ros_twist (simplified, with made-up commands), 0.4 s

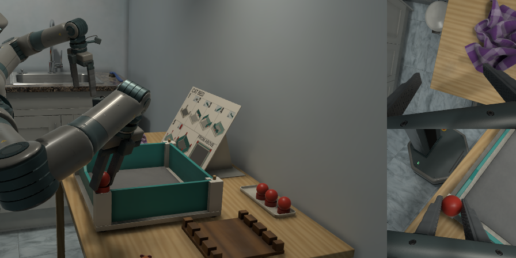R 326 -380 135, -17 37 -91, 91 42 0, 37. L 479 433 239, 16 19 -97, 29 -95 -13, 128. Base. Camera 28 -1439 565, 45 86 -25, 89 -45 5

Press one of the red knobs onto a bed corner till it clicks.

right_twist: {linear: {x: -0.001, y: 0.002, z: -0.009}, angular: {x: 0.00, y: 0.00, z: 0.00}}
right_gripper: {position: 0.054}
left_twist: {linear: {x: -0.001, y: -0.001, z: 0.001}, angular: {x: 0.00, y: 0.00, z: 0.00}}
left_gripper: {position: 0.128}
cmd_vel: {linear: {x: 0.000, y: 0.000}, angular: {z: 0.000}}
